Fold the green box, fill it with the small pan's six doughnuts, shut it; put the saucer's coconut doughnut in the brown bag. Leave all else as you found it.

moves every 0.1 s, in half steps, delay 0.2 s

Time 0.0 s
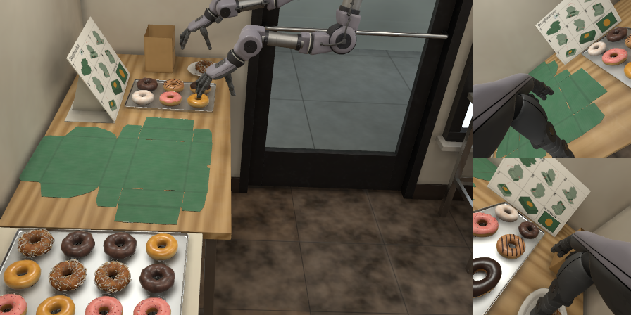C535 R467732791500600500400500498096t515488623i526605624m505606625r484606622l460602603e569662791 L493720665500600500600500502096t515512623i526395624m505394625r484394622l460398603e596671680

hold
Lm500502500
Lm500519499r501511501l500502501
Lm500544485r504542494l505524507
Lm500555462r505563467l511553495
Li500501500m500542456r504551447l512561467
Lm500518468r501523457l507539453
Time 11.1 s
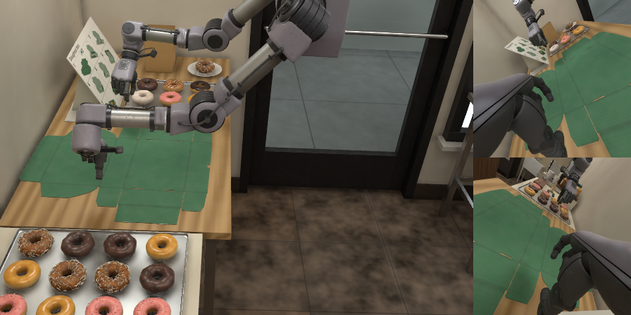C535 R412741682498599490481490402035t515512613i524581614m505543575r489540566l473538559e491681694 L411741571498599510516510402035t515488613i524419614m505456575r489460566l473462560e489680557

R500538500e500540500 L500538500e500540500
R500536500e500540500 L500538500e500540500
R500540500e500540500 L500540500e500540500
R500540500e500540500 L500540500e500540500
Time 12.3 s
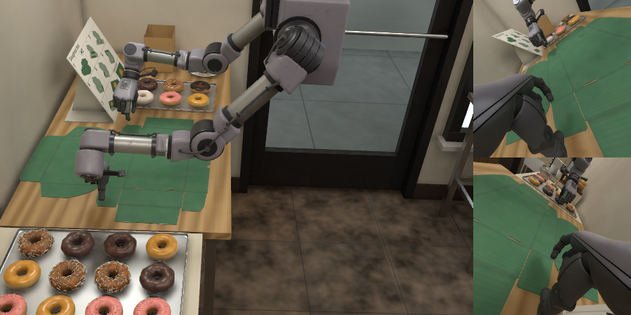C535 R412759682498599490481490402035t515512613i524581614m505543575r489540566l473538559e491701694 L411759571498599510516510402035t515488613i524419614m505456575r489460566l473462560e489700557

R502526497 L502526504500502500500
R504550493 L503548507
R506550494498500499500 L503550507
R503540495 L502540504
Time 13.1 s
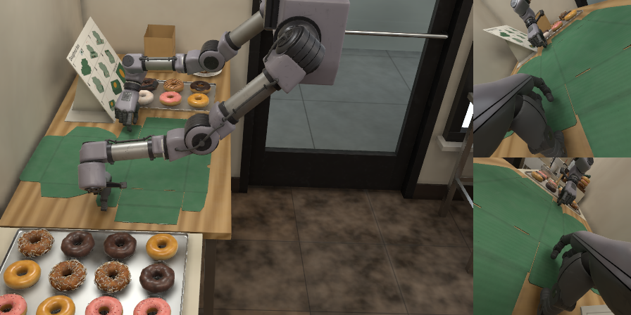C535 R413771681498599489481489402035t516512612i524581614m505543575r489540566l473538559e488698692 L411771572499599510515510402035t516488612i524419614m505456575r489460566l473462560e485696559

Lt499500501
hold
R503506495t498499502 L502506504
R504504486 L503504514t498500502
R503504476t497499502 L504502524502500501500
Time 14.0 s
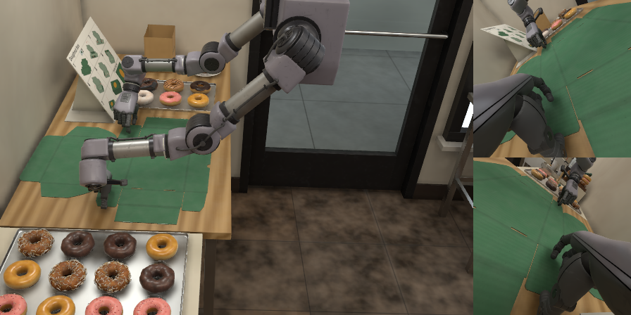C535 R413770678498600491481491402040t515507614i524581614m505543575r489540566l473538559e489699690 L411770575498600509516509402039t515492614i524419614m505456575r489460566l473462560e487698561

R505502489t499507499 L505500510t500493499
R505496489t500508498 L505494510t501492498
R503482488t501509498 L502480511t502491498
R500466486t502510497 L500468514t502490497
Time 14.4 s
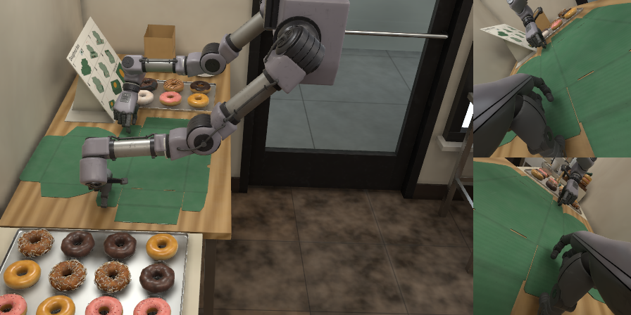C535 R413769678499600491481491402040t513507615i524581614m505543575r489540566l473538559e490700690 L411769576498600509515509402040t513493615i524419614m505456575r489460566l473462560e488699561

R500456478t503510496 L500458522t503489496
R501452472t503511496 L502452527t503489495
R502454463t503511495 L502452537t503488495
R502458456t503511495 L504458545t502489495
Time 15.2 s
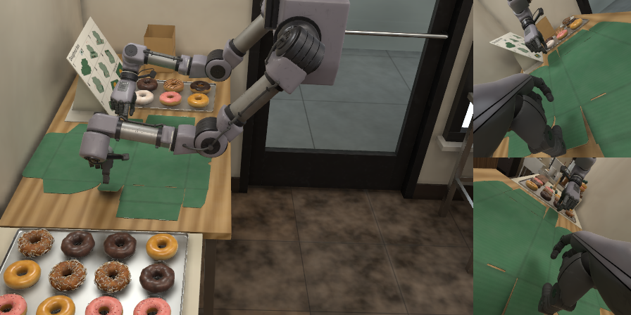C535 R413752667498599490481490402028t517519610i524581614m505543575r489540566l473538559e494705684 L412752587498599510515510402028t517480609i524419614m505456575r489460566l473462560e492704567

R494496446497524493500t499495502 L493496555502476494500t499507503
R492506445496532491500 L492506554503468492500
R489516450496534491500 L491514551504466490500
R488520452495534492500 L491522548504466490500
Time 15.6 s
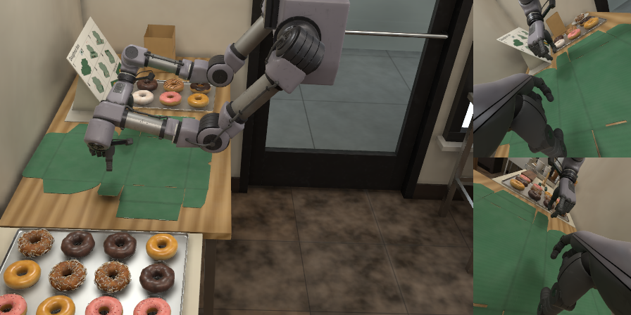C535 R412750655501599488464489407035t516512613i524581614m505543575r489540566l473538559e496706676 L411750598501599512533511406034t516487612i524419614m505456575r489460566l473462560e495705576

R492528457495534492500 L491526544504466493500
R493532462495536492500 L494532539504466493500
R494530472496530495500 L497532527504470493500
R494520480496522495500 L495520518505476496500
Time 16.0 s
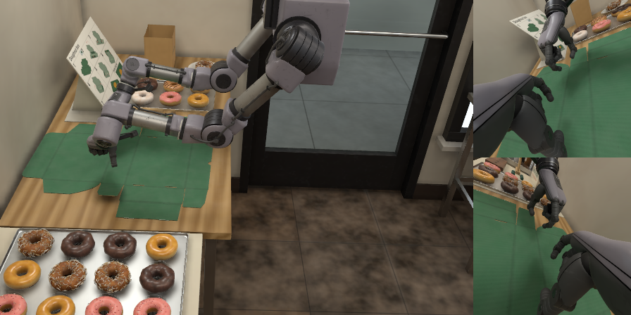C535 R409756646505599484440490420035t515512613i524581614m505543575r489540566l473538559e499707668 L409756608505599516556510418035t515488613i524419614m505456575r489460566l473462560e498706583

R498484499498508499500 L497482501501492498500
R502442515501494503500 L502442485499506502500
R503422525501488503500 L503422476499512502500
R510426525500488500500 L509428475499516502500
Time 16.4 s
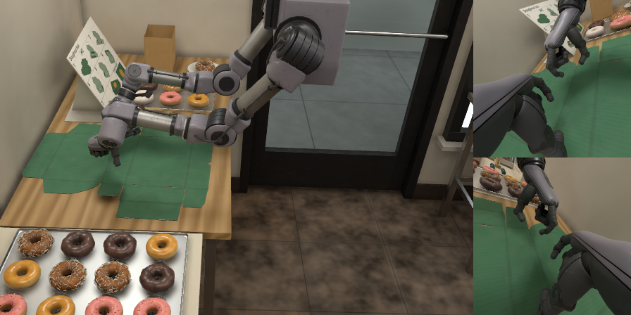C535 R409752645504598482435489425035t515512613i524581614m505543575r489540566l473538559e501708667 L409752609505598517563511423035t515488613i524419614m505456575r489460566l473462560e499707584

R539454525498498496500 L532454468495524504500
R570484523495512492500 L561486460490532505500
R598508522490520489500 L585510457488538504500
R605516524489524488500 L590518455487540506500
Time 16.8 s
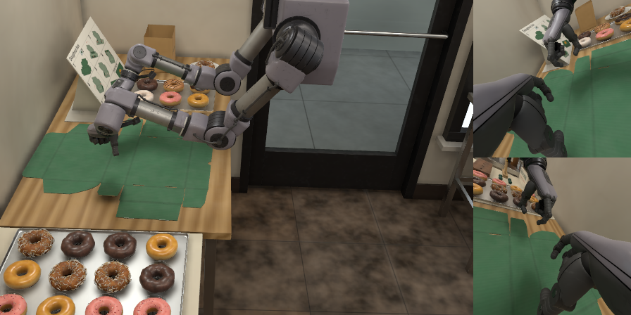C535 R417742650506598481434489425035t515512613i524581614m505543575r489540566l473538559e506712670 L415742602504599512548509413035t515488613i524419614m505456575r489460566l473462560e501709581

R607516525490526489500 L590520455486542508500
R606520523490526489500 L586522458487540506500
R606530515489524491500 L557530470491526504500
R604538507489522491500 L525540487497512501500
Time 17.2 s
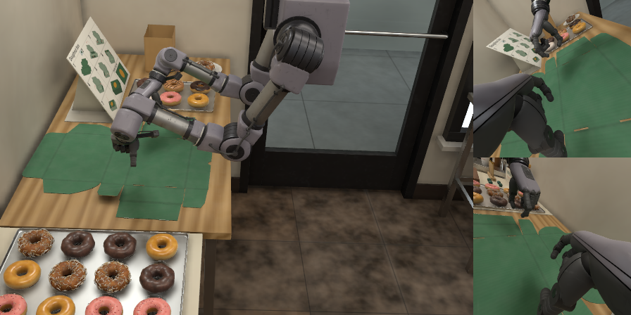C535 R440745655508596472421489440035t515512613i524581614m505543575r489540566l473538559e531721673 L434746592500600502521502402035t515488613i524419614m505456575r489460566l473462560e513716577

R600542502490520494500 L507544497
R602544501492520495500 L501544498
R604546500490520494500 L500544500
R604544500490520494500 L500544500
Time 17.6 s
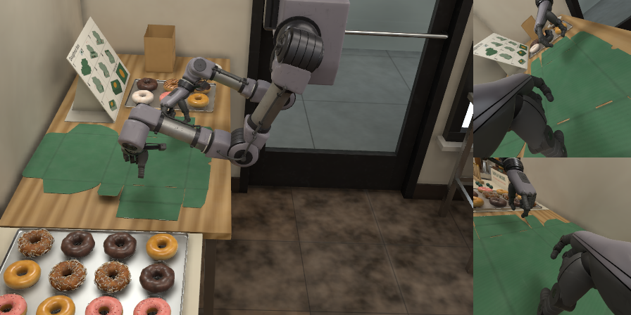C535 R463753656507593463411489455035t515512613i524581614m505543575r489540566l473538559e558722672 L438755590500600501515501401035t515488613i524419614m505456575r489460566l473462560e516717575

R603544502492522495500 L500544500
R593540500492520495500 L501540498
R560526498493512496500 L500524500
R519508500
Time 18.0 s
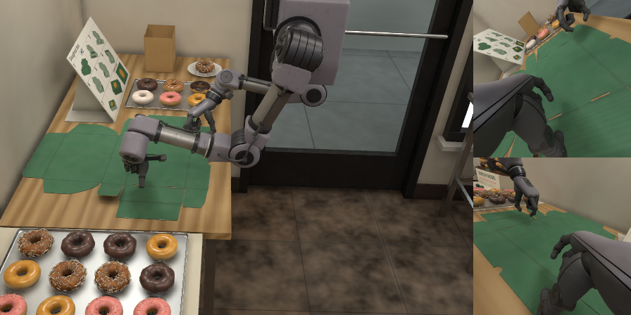C535 R485763655505590456405491470035t515512613i524581614m505543575r489540566l473538559e584715671 L438764590500600501515501401035t515488613i524419614m505456575r489460566l473462560e517717575

L494500501499500502500
L498500499
R500502500 L502502501
R499512509 L502512511
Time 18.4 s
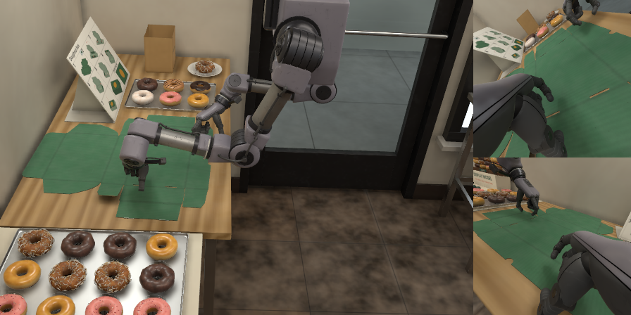C535 R487764655505589455404491472035t515512613i524581614m505543575r489540566l473538559e586713671 L437765590499600500515500401035t515488613i524419614m505456575r489460566l473462560e517717575

R497522519 L502524520
R499524523 L503528521
R501522517 L504524517
R498518506 L500520507
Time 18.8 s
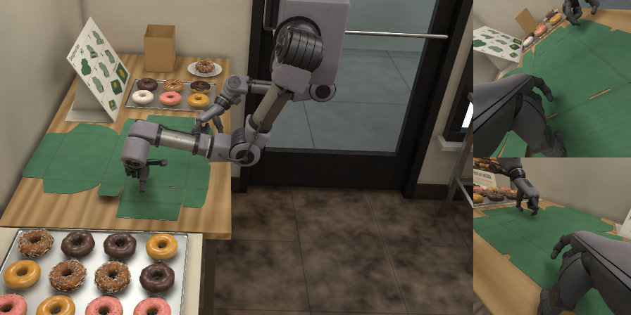C535 R487767658505589455405491472035t515512613i524581614m505543575r489540566l473538559e586714677 L438770593500600500515500401035t515488613i524419614m505456575r489460566l473462560e517717577

R494514501 L499516502
R486508500 L500516500
R477504502
R481502500 L503516499t498500502i500500502
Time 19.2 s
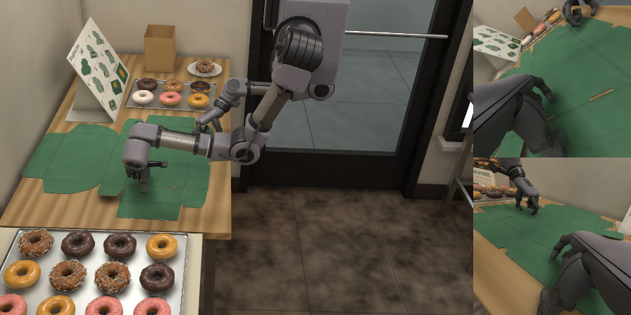C535 R485770659505589455404491472036t517512612i524581614m505543575r489540566l473538559e584715679 L438771594499600500515500401035t517488612i524419613m505456575r489460566l473462560e517717578

R490502501
R496496500t497502500
R496490500 Lt497499502
R494478498t496503500 Li500499502
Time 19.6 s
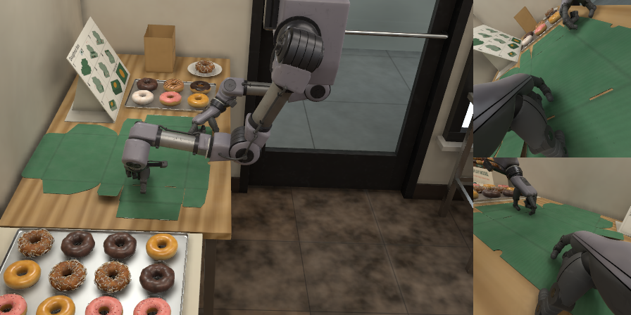C535 R483770659505589455404492472037t517510613i524581614m505543575r489540566l473538559e582716679 L437771594499600500516500401035t517488612i524420613m505456575r489460566l473462560e517717578

R493466500
R486458500 Lt496499502i500499502
R482456503t500502499
R477460502500500500500t502500500 Li500499502
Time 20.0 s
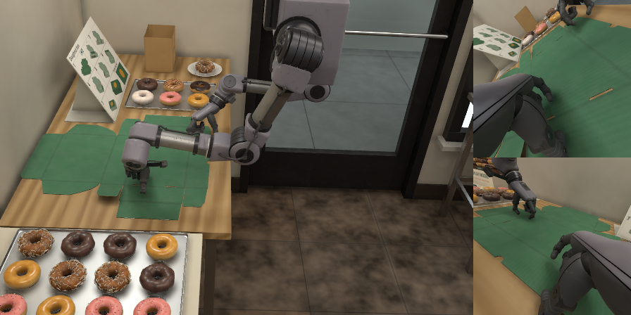C535 R481764659505589455404491472035t513513613i524581614m505543575r489540566l473538559e581716678 L437771594499600500516500401035t517488612i524419613m505456575r489460566l473462560e517717578

R480464502t502499500 Lt495500502
R507480500 Li500499502
R538502500
R549528501 Lt495500502i500499502
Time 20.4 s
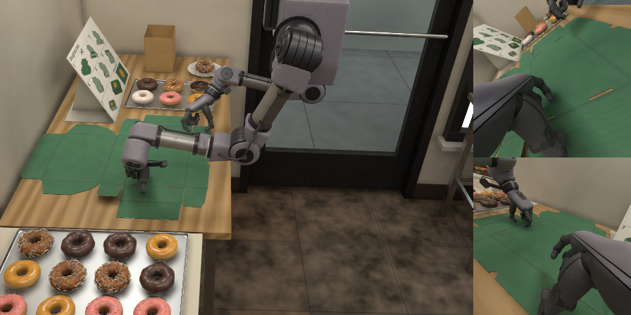C535 R478757659505589455404491472035t515512613i524581614m505543575r489540566l473538559e579717678 L437771594500600500516500401035t516488613i524419614m505456575r489460566l473462560e517717578

R538548500
R521554501 Lt495500502
R502548501
R481530500
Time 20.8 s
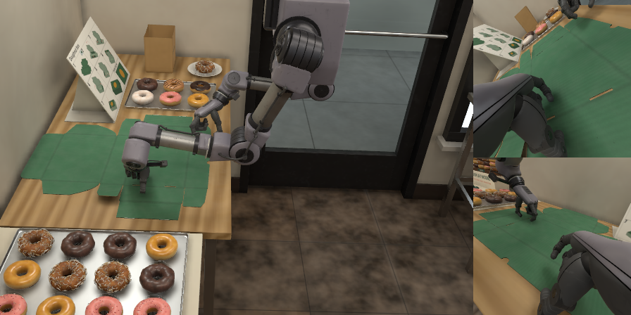C535 R486765659505589455404491472035t515512613i524581614m505543575r489540566l473538559e585714679 L437771594499600500516500401034t516487613i524420614m505456575r489460566l473462560e517717578

R465504499
R462482500 Li500498502
R467468500
R467458500
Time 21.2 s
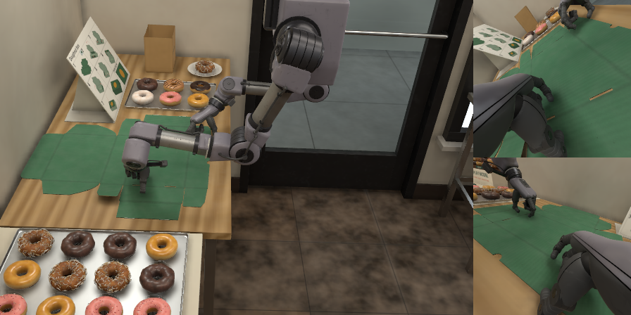C535 R479768659505589455404491472035t515512613i524581614m505543575r489540566l473538559e579717679 L437771594499600500516500401034t515487613i524420614m505456575r489460566l473462560e517717578

R461454501 Lt495501501
R454462502
R447472502
R442484501
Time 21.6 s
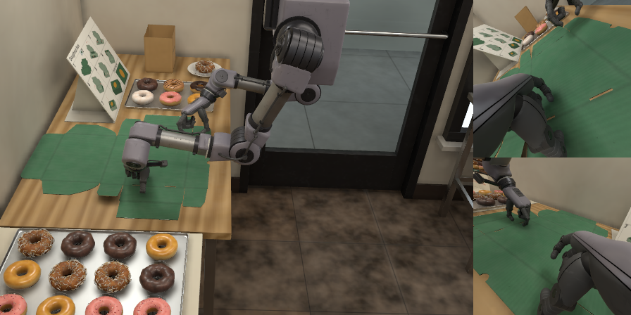C535 R470759659504589455404491472035t515512613i524581614m505543575r489540566l473538559e571720678 L437771594499600500516500401034t515488613i524420614m505456575r489460566l473462560e517717578

R438494504 Li500497501
R441510503 Lt497501501
R447522502
R461524501
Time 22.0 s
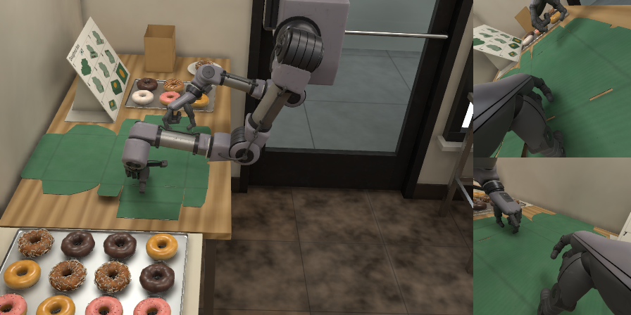C535 R457758659505589455405491472035t515512613i524581614m505543575r489540566l473538559e557722678 L437771594499600500516500401034t514487613i524420614m505456575r489460566l473462560e517717578

R477514502
R499482502 Lt498502502
R519448500
R528432501
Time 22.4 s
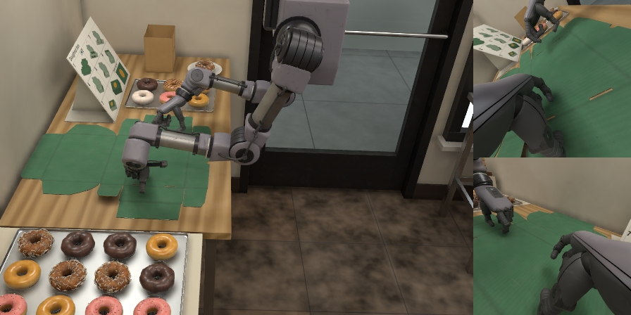C535 R451759659505589455405491472035t515512613i524581614m505543575r489540566l473538559e552723679 L437771594499600500516500401034t514487613i524419614m505456575r489460566l473462560e517717578

R530432505
R538454519502492501500 Li500497502
R549476538505484503500 L507516500t499503502
R560490555508478503500 L506516502
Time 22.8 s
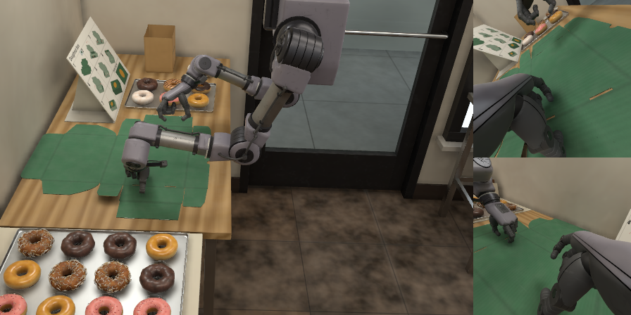C535 R458746661505590456405490470035t515512613i524581614m505543575r489540566l473538559e557723681 L437771594499600500516500401034t514487613i524419614m505456575r489460566l473462560e517717578

R562500559508476503500 L506514502t499503501
R564504564507474504500
R561504560507476504500 L506512499
R539502539506486502500 Lt500503501
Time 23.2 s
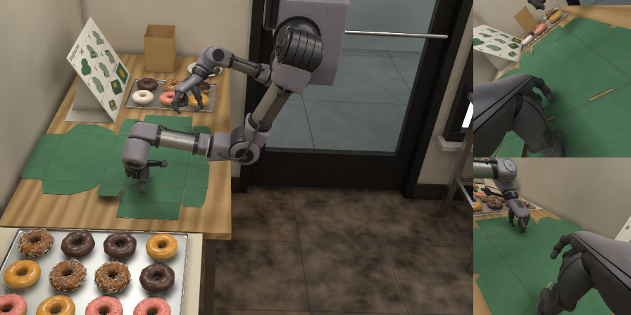C535 R471745673509592463412490453035t515512613i524581614m505543575r489540566l473538559e567715709 L437771594499600500516500401034t514488613i524420614m505456575r489460566l473462560e517717578

R514502511
R501502498498498499500
Li500496501
R502502501500500500500
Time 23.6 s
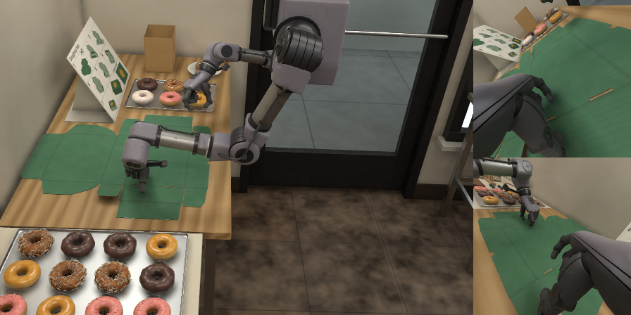C535 R476745678511593466416490447035t515512613i524581614m505543575r489540566l473538559e571709721 L437771594499600500515501401034t514487613i524419614m505456575r489460566l473462560e517717578

Lt501503501
Li500496501
hold
hold
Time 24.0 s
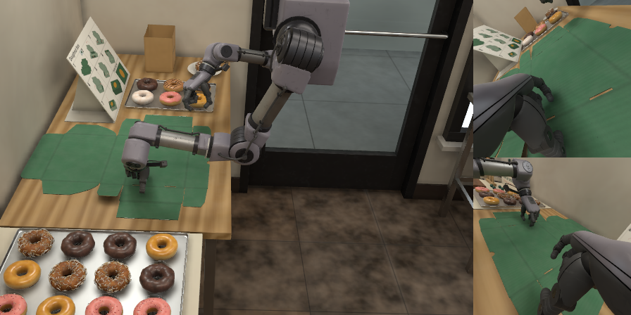C535 R476745678511593466416490447035t515512613i524581614m505543575r489540566l473538559e571709721 L437771594499600500515500401034t515487613i524419614m505456575r489460566l473462560e517717578

R503500502
hold
Li500496501
R502502501 Lt501503500
Lt502503500
hold
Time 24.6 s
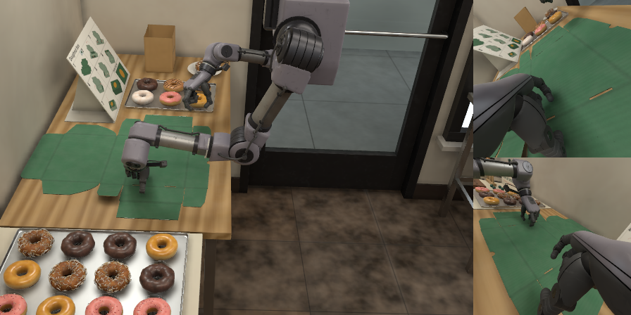C535 R476745678511593466416490447035t515512613i524581614m505543575r489540566l473538559e571708722 L437771594499600500515500401034t515487613i524419614m505456575r489460566l473462560e517717578

R486502508503502499500 L507496500
R458508521509504501500 L507468500
R435512532513504501500 L496450491498492499500t499500501i500499501
R422514533516504501500 L484454469498478499500t499498500i500503499
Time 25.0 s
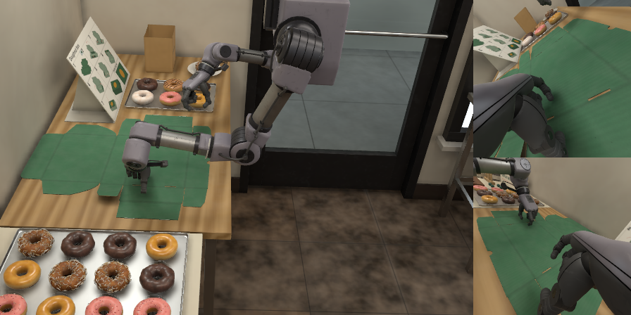C535 R472746681510594468415492448035t515512613i524581614m505543575r489540566l473538559e567711720 L439768594500600500515500401039t517490613i524416615m505456575r489460566l473462560e518717578

R418516536519506500500 L478468448498462499500
R420516537519506500500 L476482433497452498500i500503499
R419516538519506503500 L474486429498446496500
R416516539519506503500 L470486429497444498500
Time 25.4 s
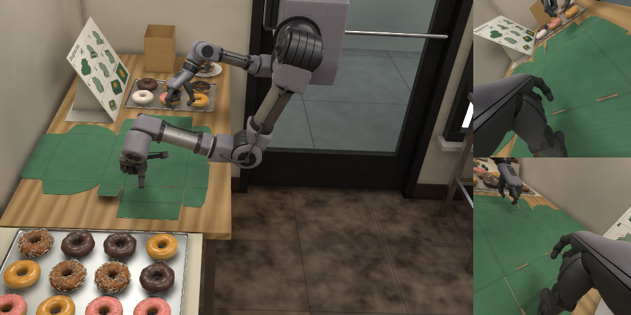C535 R455750689509597479413498451035t515512613i524581614m505543575r489540566l473538559e551716713 L434761584501600498539498408035t516488613i524419614m505456575r489460566l473462560e519718572

R417518537521506501500 L470488429497444498500
R419516538521504501500 L471488430497446498500
R417516537519504503500 L472488428497446498500
R420516537519506503500 L472488428497446498500
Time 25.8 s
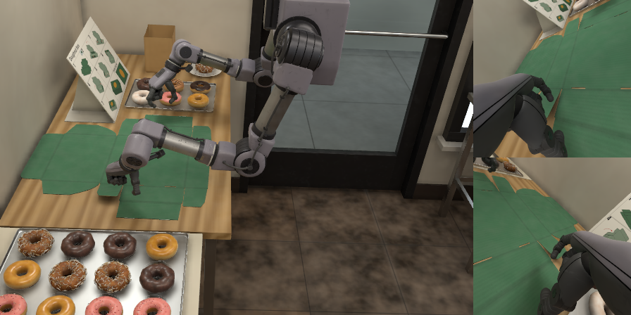C535 R437753698508599493411503454035t515512613i524581614m505543575r489540566l473538559e532718706 L428758568504600497574495433035t516488613i524419614m505456575r489460566l473462560e520719564

R438512530516506501500 L479492444496458500500
R470506514 L490496475497480501500
L499500497
R502502501
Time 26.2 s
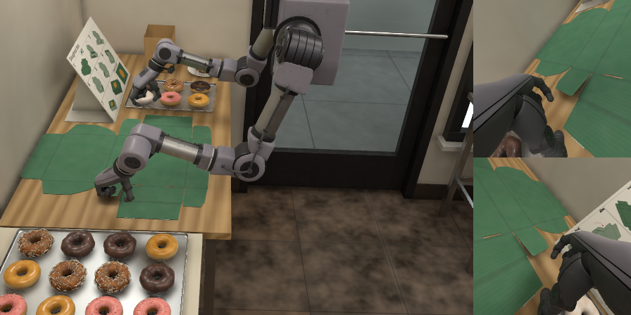C535 R424755704507600502410507458035t515512613i524581614m505543575r489540566l473538559e520716701 L423755557506600497590493457035t516488613i524419614m505456575r489460566l473462560e520718559

hold
B496499501
B483497502
B467494503
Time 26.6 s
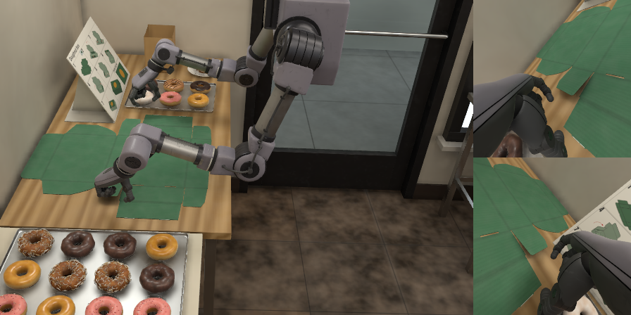C535 R424755704507600502410507458035t515512613i524581614m505543575r489540566l473538559e520716701 L424755557506600497590493457035t516488613i524419614m505456575r489460566l473462560e520718559

B457491504
B455491505
B462493505
B476495503
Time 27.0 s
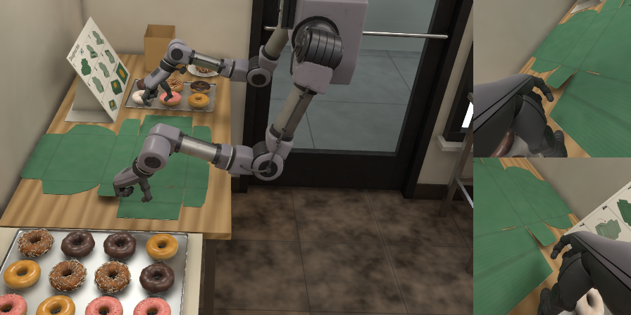C535 R441756706507600503410507457035t515512613i524581614m505543575r489540566l473538559e536716704 L442756559506600497591493458035t516488613i524419614m505456575r489460566l473462560e538718562

hold
hold
hold
hold
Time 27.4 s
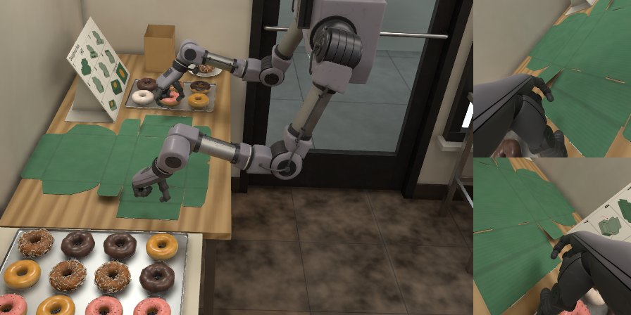C535 R446756707507600503410507456035t515512613i524581614m505543575r489540566l473538559e542716705 L448756560506600497591494459035t516488613i524419614m505456575r489460566l473462560e545718563

hold
hold
hold
hold
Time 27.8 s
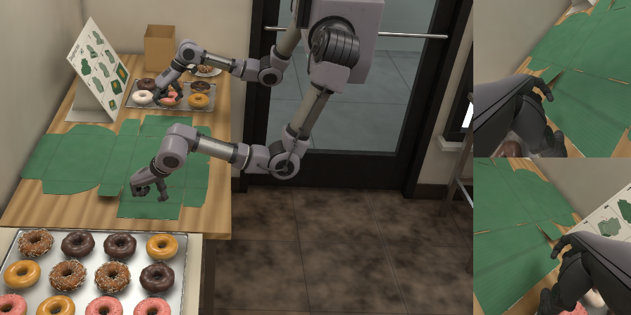C535 R446756707507600503410507456035t515512613i524581614m505543575r489540566l473538559e542716705 L448756560506600497591493459035t516488613i524419614m505456575r489460566l473462560e544718563

R463514495 L457516496
R423530491 L413530492
R400532489 L388530490
R412534489502500501500 L399532491
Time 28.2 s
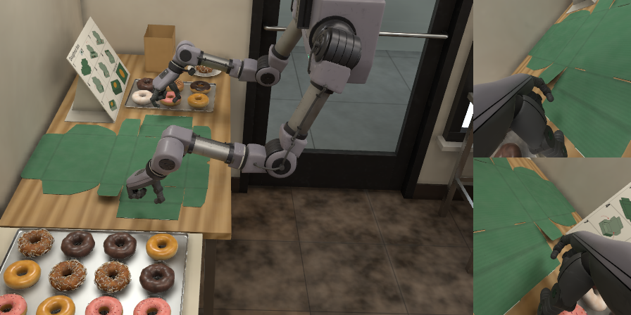C535 R438759706507600502410507456035t515512613i524581614m505543575r489540566l473538559e534713702 L439759559507600497591493459035t516488613i524419614m505456575r489460566l473462560e535715564

R454542494 L446542496500498500500
R488548497 L482548498
R504542500 L503542499
R504528500 L504528500
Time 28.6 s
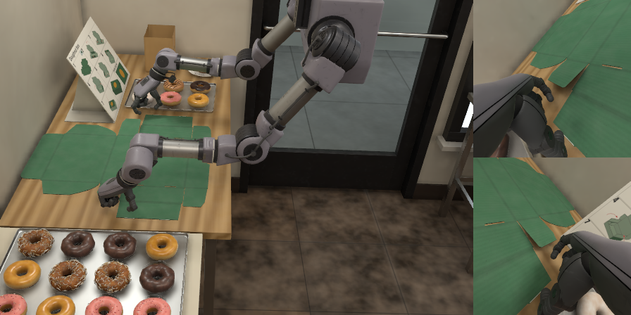C535 R426768704507600503410508456035t515512613i524581614m505543575r489540566l473538559e520707697 L425768558507600498591493459035t516488613i524419614m505456575r489460566l473462560e520706565

R498512499 L500512500
hold
hold
R516506501i500502502 L517506499i500498501
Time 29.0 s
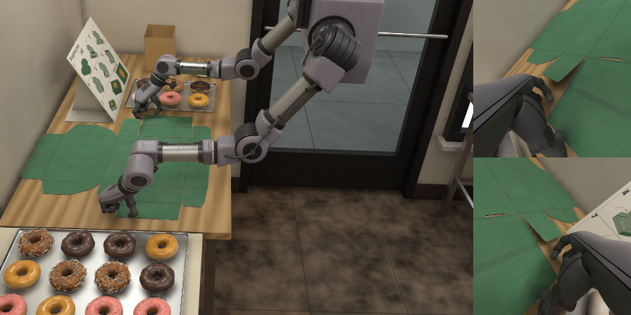C535 R426771704506600503410507456034t515512613i524579613m505543575r489540566l473538559e520706697 L425771558506600498591493459034t516488613i524421613m505456575r489460566l473462560e521706565

R532506499i500503502 L533506497
R551506494 L552506493i500498501
R563508490 L566506490
R566508490 L569506489i500500501
